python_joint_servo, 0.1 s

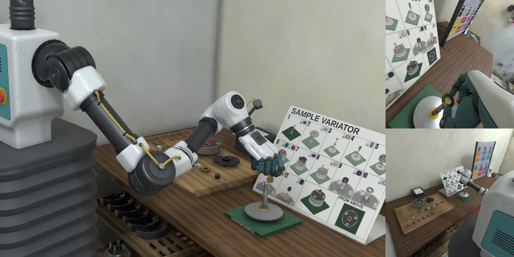R joints 10 43 105 4 -105 92, 415 -534 140, 17 -3 -98, -1 -100 3, 12, tips 18 27 106, 17 65 108, 6 44 68, -10 41 60, -22 41 55. Torso joints 398. Base. Camera -815 -1319 761, 71 62 -32, 67 -74 4
arm.servo_j([0.176, 0.744, 1.833, 0.069, -1.828, 1.603])
arm.gripper.move(0.012)
arm.move_thumb(0.018, 0.027, 0.106)
arm.move_index(0.017, 0.065, 0.108)
arm.move_middle(0.006, 0.044, 0.068)
arm.move_ring(-0.010, 0.041, 0.060)
arm.move_little(-0.022, 0.041, 0.055)
torso.move(0.398)
base.move(0.000, 0.000, 0.000)

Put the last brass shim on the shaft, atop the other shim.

arm.servo_j([0.150, 0.723, 1.811, 0.046, -1.786, 1.612])
arm.gripper.move(0.010)
arm.move_thumb(0.017, 0.028, 0.105)
arm.move_index(0.018, 0.061, 0.106)
